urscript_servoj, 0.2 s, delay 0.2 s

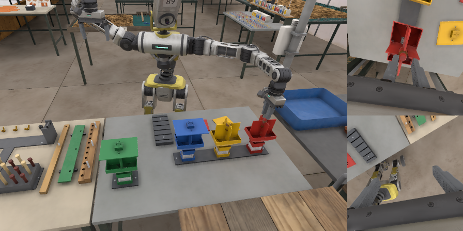R joints 167 56 -125 101 -46 115 -138, 301 -300 1317, 0 0 -100, 0 -100 0, 110. L joints 100 67 -97 55 92 -94 -86, 457 569 1053, 0 -1 -100, -96 -29 1, 28. Torso joints 467. Base. Camera 1302 199 1651, -79 -8 -61, -12 99 3
servoj([2.9125, 0.9834, -2.1790, 1.7691, -0.7983, 2.0018, -2.4045]) # right
rq_move(0) # right
servoj([1.7403, 1.1757, -1.6889, 0.9607, 1.6081, -1.6449, -1.4975]) # left
rq_move(191) # left
set_torso([0.467])
set_base([0.000, 0.000, 0.0000])

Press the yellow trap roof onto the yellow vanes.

servoj([1.7817, 1.3796, -1.6554, 1.3535, 1.5880, -1.7009, -1.2482]) # left
